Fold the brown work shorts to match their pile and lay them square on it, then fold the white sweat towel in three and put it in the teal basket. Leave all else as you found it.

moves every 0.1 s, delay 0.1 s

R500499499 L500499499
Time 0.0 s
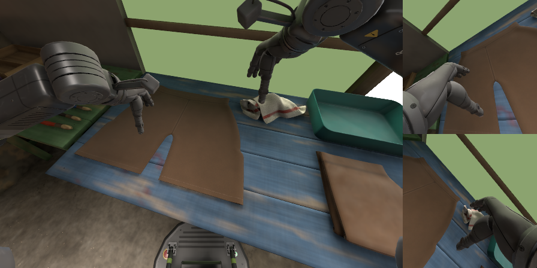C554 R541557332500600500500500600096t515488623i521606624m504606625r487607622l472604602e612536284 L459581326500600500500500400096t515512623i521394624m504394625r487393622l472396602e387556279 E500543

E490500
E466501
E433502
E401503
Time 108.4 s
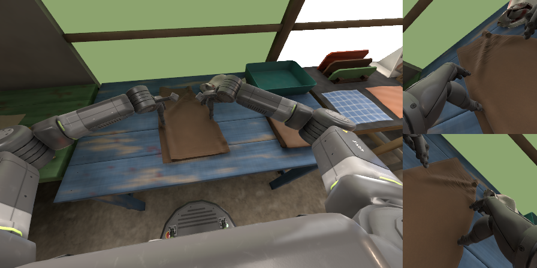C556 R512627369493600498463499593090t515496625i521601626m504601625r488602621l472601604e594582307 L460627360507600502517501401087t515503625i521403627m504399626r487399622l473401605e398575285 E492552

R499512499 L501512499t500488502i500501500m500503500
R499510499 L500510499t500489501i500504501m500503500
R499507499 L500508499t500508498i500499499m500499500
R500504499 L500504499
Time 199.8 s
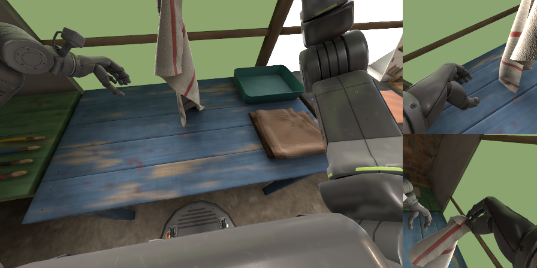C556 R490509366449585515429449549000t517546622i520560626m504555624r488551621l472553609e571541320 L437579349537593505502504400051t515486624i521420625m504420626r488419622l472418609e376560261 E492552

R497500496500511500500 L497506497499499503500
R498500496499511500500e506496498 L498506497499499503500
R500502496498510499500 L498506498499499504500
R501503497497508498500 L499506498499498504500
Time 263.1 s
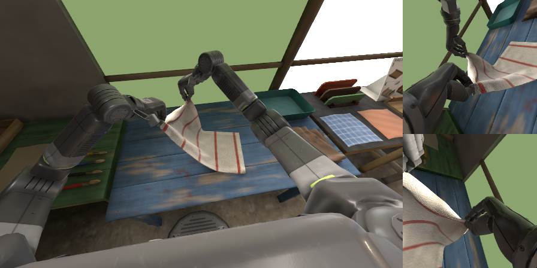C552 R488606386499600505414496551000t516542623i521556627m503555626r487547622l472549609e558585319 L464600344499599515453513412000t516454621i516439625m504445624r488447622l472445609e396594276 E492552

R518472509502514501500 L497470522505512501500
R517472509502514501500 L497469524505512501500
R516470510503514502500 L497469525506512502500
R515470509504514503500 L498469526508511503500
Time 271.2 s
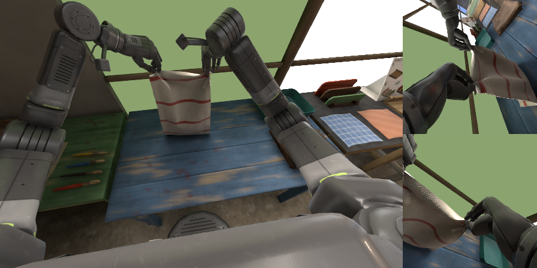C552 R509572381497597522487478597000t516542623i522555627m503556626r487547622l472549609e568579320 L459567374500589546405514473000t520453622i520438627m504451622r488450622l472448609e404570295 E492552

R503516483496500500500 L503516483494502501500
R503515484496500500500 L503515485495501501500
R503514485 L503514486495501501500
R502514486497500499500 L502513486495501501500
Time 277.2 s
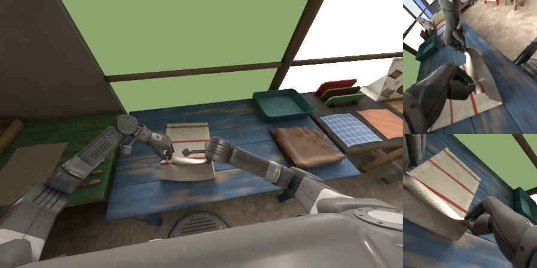C552 R513647325502599487496513599000t516543623i522555627m503556626r487547622l472549609e586618286 L463642326501599487401500489000t520452622i519438627m504451622r488450622l472448609e397603268 E492552

R500512517504500501500e502497502 L499514519503500501500
R500512517504500501500e501499501 L500514519503500501500
R500513516503500501500 L500514518503500501500
R500512515503500500500 L500513517503501500500
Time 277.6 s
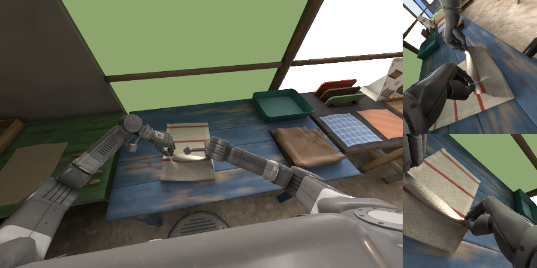C552 R513653333501600492496508600000t516543623i522555627m503556626r487547622l472549609e587617286 L463649335501600492401500489000t520452622i519438627m504451622r488450622l472448609e402604273 E492552

R500511514 L500512516503501500500
R499510513502500501500 L500512515503501500500
R500510513502500501500 L499513514503501501500
R500510512503500501500 L500512513
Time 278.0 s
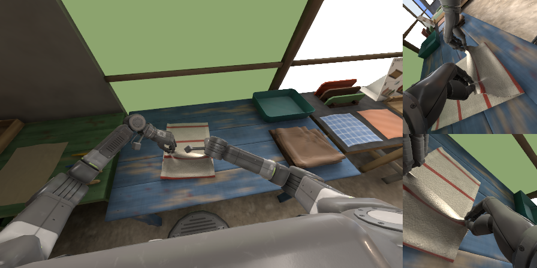C552 R512657339501600494496506600000t516543623i522555627m503556627r487547622l472549609e586617286 L462654341501600495400500490000t520452622i519438627m504451622r488450622l472448609e405605275 E492552

R500509511 L500511512502501501500
R500509510502501500500 L500510512502501500500
R500507509502500500500 L499509510502501500500
R500507508502500500500 L500508509502501500500
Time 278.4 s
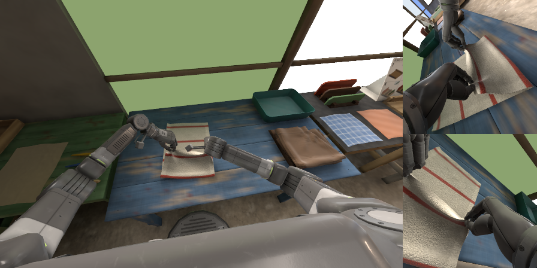C552 R512662344500600497497503600000t516543623i522555627m503556627r487547622l472549609e585618286 L462660347500600497400500492000t520452622i519438627m504451622r488450622l472448609e410605279 E492552

R500506508 L500508508502502500500
R500506507 L500507507
R500506507 L500507507
R500505506501500500500 L500506507501501501500
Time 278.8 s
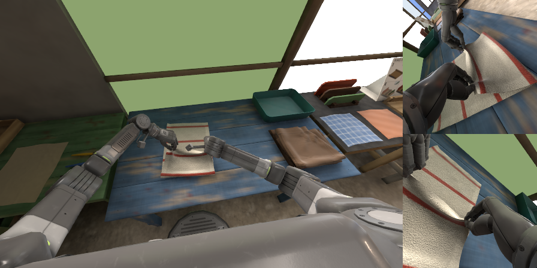C552 R512665347500600498496502600000t516543623i522555627m503556627r487547622l472549609e584618287 L462663350500600499400500494000t520452622i519438627m504451622r488450622l472448609e413605281 E492552

R500504506 L500506506
R500504505 L499506505501501501500
R500504504e499498503 L500505505501501500500
R500502502501500501500e500498502
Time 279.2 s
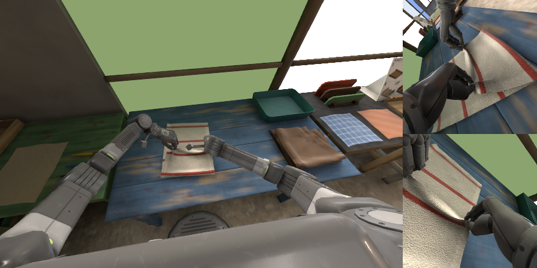C552 R512668350500600499496501600000t516543623i522555627m503556627r487547622l472549609e583618288 L462667353500600500400500495000t520452622i519438627m504451622r488450622l472448609e417605284 E492552

L500500501
hold
hold
hold
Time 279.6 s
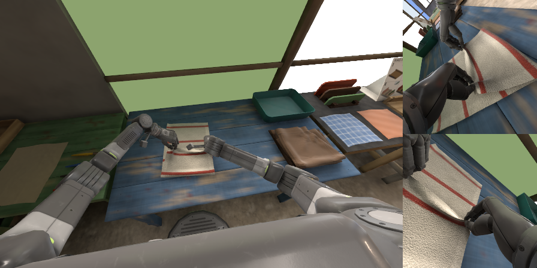C552 R512668351499600500496500600000t516543623i522555627m503556627r487547622l472549609e583618288 L462667354500600500400500496000t520452622i519438627m504451622r488450622l472448609e417605284 E492552

hold
hold
L500499500
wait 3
R500502501 L500502501
R500505502 L499506503
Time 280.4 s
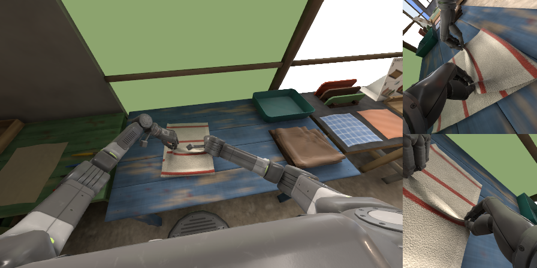C552 R512668351499600500496500600000t516543623i522555627m503556627r487547622l472549609e583618287 L462667354500600500400500496000t520452622i519438627m504451622r488450622l472448609e417605284 E492552

R500506503 L499508504
R501505503 L499507504
R501504503 L500505503
R501503503 L500504502t501470481
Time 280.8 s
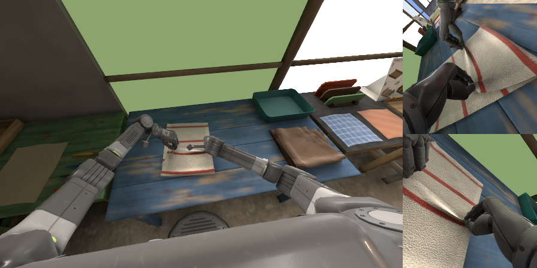C552 R512671352499600500496500600000t516543623i522555627m503556627r487547622l472549609e582618288 L461671356500600500400500496000t520452622i519438627m504451622r488450622l472448609e420604286 E492552

R500502503t503527486i498480491m501489494r500503500l500502500 L499502501t499478488i500523491m501502499r500498500l500498500
R501501503t500510496i499492496m501495497r500507500l499506500 Lt497497498i501512496m500496502r500494500l500494500
R501501503t500494501i500503499m501502499r500510500l500509500 L498501500t495511502i502504498m500491503r500492500l500491500
R501501503t500494502i501500499m502499499r500507500l500506500 L498501500t495512503l500494500
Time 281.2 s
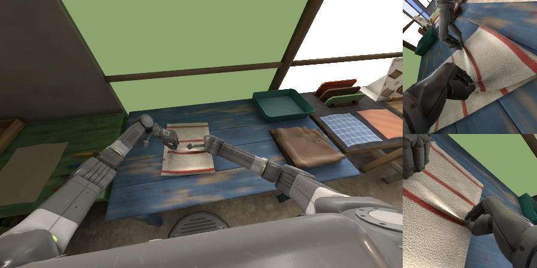C552 R512671354499600500496500600000t515543623i521557627m503557627r487551622l472553609e582618288 L461671357500600501400500496000t520454622i520438627m504450623r488446622l472444609e422604287 E492552

R500500503t500489502i500504498m501504498r500509500l500507500 L497500499t493516503i501501499m500488503r500493500l500493500
R500500502i500503499m501503499r500504500l500505500 L496500499t496512501i500500499m500495501r500496500l500497500
R500500502t500488501i500507500m500507500r500507500l500507500 L495500499t497513500i500496499m500495500r500494500l500495500
R500500503t500492501i500503501m500504501r500503500 L495500499t499508500i500498500m500498500r500498500l500498500
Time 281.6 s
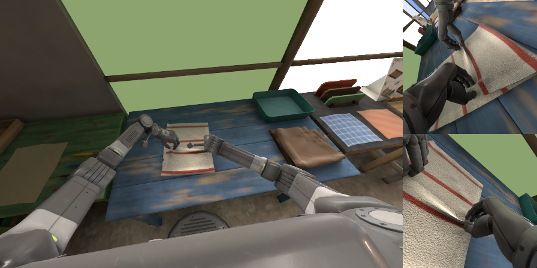C552 R512672355499600500496500600012t515533624i521560625m505560625r487560622l472561609e581618289 L460672357500600501400500496016t514470624i521439625m504438626r488439622l472437609e421604287 E492552

R500499503t500489500i500506501m499508501r500506500l500507500 L495499499t500509500i500494500m500494500r500495500l500495500
R499499502t500492500i500503500m499505500r500503500l500504500 L495499498t500507500i500494500m500494500r500496500l500495500
R499499502t499490499i500506500m500509500r500505500l500506500 L495499498t501507500i500493500m500493499r500495500l501494500
R499499503t499494500i500503500m500503500r500503500l500503500 L495499498t501506500i500494500m500494499r500495500l500495500
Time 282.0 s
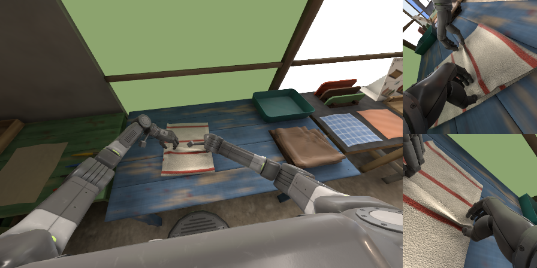C552 R512672356499600500496500600028t515524624i521565625m504567625r487566622l472568609e581617289 L458672357500600500400500496033t513479624i521431625m504431625r488433622l472431609e420604286 E492552

R500499503t500492499i500505500m500503500r500505500l500505500 L496499499i500494500m500494500r500495500l500496500
R500499503t500493500i500505500m500503500r500505500l501505500 L496499499t501505500i500493500m500494500r500495500l500495500
R500500502t500494500i500505500r500505500l501505500 L496499499t501503500m500497500
R500499502t500495500i500505500m500504500r500505500l500505500 L496499499t501505500i500494500m500497500r500495500l500495500
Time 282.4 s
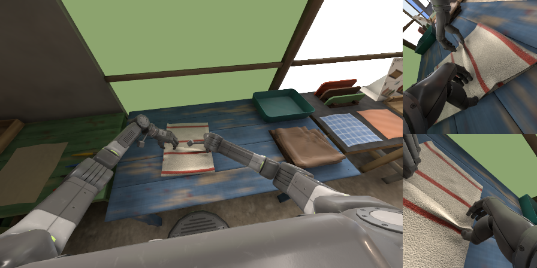C552 R512672358499600500496500600041t515516624i521572625m504573625r487572622l473574609e580617290 L456672357500600500400500496046t514485624i521424625m504424625r488427622l472425609e420604286 E492552

R500499502t500495500i500504500m500503500r500504500l500504500 L496499499t501500500m500499500
R500499503t500495500i500504500m500504500r500504500l500504500 L496499499i499495500m500498500r500496500l500496500
R500499503i500503500m500503500r500503500l500503500 L496499499t500498500
R501498503t500497500i500503500m500504500r500503500l500503500 L497498499t500501500i500497500m500497500r500497500l500497500
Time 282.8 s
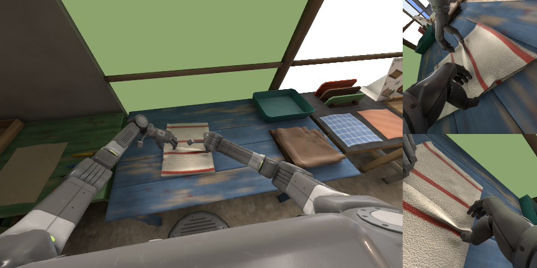C552 R512672359499600500496500600051t515511624i521577625m504577625r487578622l473580609e579617290 L455672356500600500400500496051t515486624i521418625m504421625r488422622l472420610e419603286 E492552

R501495503 L497495499t500501500
R500492503t501498500i500503500m500503500r500503500l500503500 L498492499t500502500i500499500m501497500r500497500l500497500
R500489503t501500501 L498489499i500501500m500499500
R500486502t500501501i500503500m500503500r500503500l500503500 L499486499t500503500m500499500r500497500l500497500
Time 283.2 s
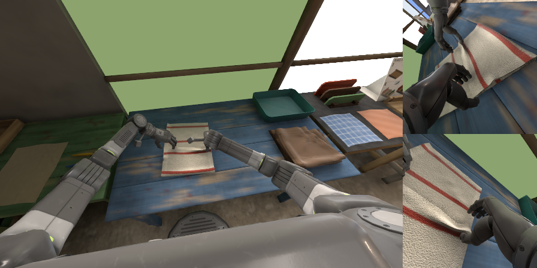C552 R512669361499600500496500600058t515508624i521581625m504581625r487581622l472584609e579616292 L454669356500600500400500496055t515487624i521416625m504418625r488419622l472416610e417603285 E492552

R500485502t500502501m500502500 L499485499
R500486502 L498486499
R500491501t500501500 L499491498
L500495499
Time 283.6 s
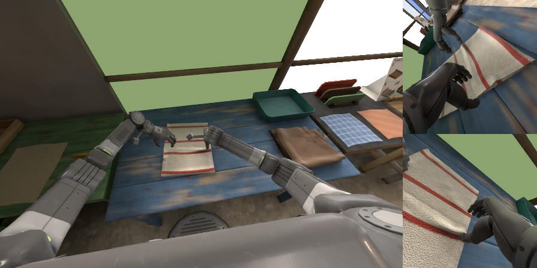C552 R512665362499600500496500600058t515510625i521583625m504583625r487583622l472586609e579615293 L453665356500600501400500496057t515489624i521417625m504417625r488417622l472414610e415602285 E492552

R500498500
hold
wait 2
Rr500501500 L501498500499497500500
Ri500501500m500501500 L502497501499493500500t500501500m500499500r500499500
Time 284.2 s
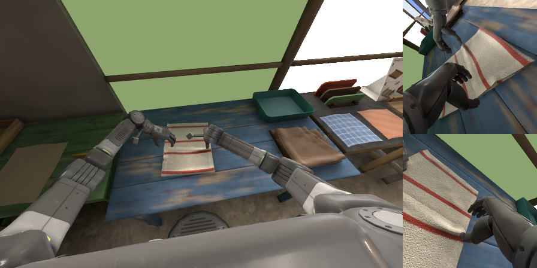C552 R512664362499600500496500600057t515510625i521583625m504583625r487583622l472586609e579615293 L453664356500600500400500496057t515489624i521417625m504417625r488417622l472414610e415602285 E492552

R500499500 L503496501499491499500
Rt500499500i500501500r500501500l500501500 L502496501500490499500i500499500r500499500l500499500
R499499500500499501500 L502497502500490500500
Ri500501500m500501500l500501500 L502497502500489500500t500501500m500499500r500499500e494501496
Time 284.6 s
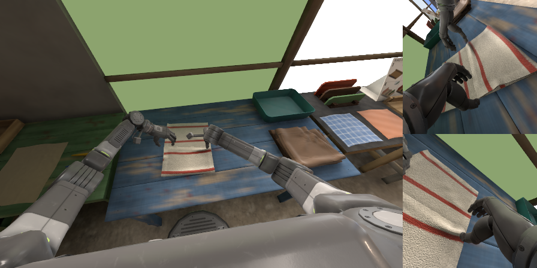C552 R511664362499600500496500600059t515510625i521583625m504584625r487584622l472587609e579615293 L454663357500600499402500481058t515490624i521416625m504417625r488416622l472413610e413603282 E492552

R500499500 L503497501499489500500
R500499500t500499500i500501500m500501500r500501500l500501500 L503496501499488500500t500502500i500499500m500498500r500499500l500499500
R499499500501499501500 L503497502499487500500t500501500
Rt500498500i500502500m500501500r500502500 L503497502500486499500t500501500i500498500r500499500
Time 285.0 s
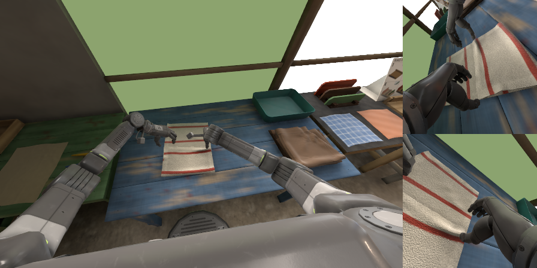C552 R511664363498600500495500600060t515509625i521584625m504585625r487585622l472588609e579615293 L455662358501600498405500467061t515491624i521416625m504415625r488415622l472412609e411604281 E492552

R499499500500499501500 L504497502500485499500t500501500r500499500l501499500
R499498500500499501500t500498500m500502500l500501500 L503497502499485499500t500502500m500499500r500498500
R499498500 L503497502499484500500
R499499500500499501500i500501500r500501500l501501500 L503498502499483500500i500499500m500498500r500498500l500499500
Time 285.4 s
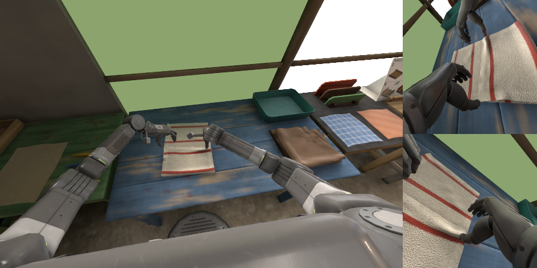C552 R511664363497600500494499600064t515507625i521586625m504586625r487587622l472589609e580615293 L456661360502600497416500446063t515493624i521414625m504414625r488413622l473411609e409606277 E492552

R498500500500499501500t500499500e501498503 L504498501499483500500t500501500
R498499500501499501500t500498500i500502500m500502500r500502500l500501500 L503498501499482499500t500502500i500498500l500498500
R499499500501499501500 L503498501500482499500r500499500
R498499500r500502500l500502499 L503499501500481499500i500498500m500498500
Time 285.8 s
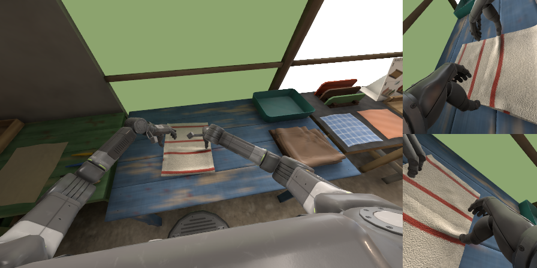C552 R510664363496600501492499600067t515506625i522588625m504588625r487588622l472590609e580614294 L457661360504600496432500427067t515494624i521412625m504413625r487412622l473410609e408608274 E492552

R498500500500499501500 L503500501500481499500r500499500l500499500
R498499500500499501500t500498500i499501500m500501500l500502499 L503500501500481499500t500501500r500498500
R498499500500499501500l500501500 L503501501500481499500l500499500
R498499500500499501500i500502500m500502500r500501500 L503501501500481499500t500502500i500499500m500499500
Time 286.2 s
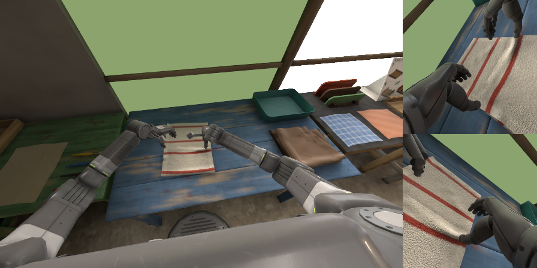C552 R509664364495600501491499600069t515505625i521588625m504589625r487589622l472591608e580614294 L458661361506600498451501413069t515495624i521411625m504411625r487410622l473409609e409610272 E492552

R498499500500499501500l500501500 L503502500500482499500
R499499500500499501500t500499500i500502500r500502500 L503501500500483499500t500502500i500498500m500498500r500499500l500499500
R498499500501499501500 L502502499500483500500e508507496
R498500500501499501500t500498500m500501500l500501500 L502502499500484500500r500499500l500498499
